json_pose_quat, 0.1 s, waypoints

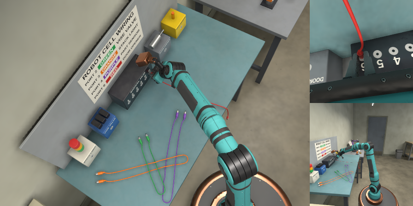R 752 -408 880, 65 -4 -76, 6 100 0, 12. Camera 236 185 2381, 26 -28 -92, -87 -48 -10
{"arm": {"position": [0.752, -0.408, 0.880], "rotation": [0.345, 0.029, 0.938, -0.010], "gripper": 0.012}}

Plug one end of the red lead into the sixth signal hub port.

{"arm": {"rotation": [0.344, 0.028, 0.938, -0.010], "gripper": 0.032}}
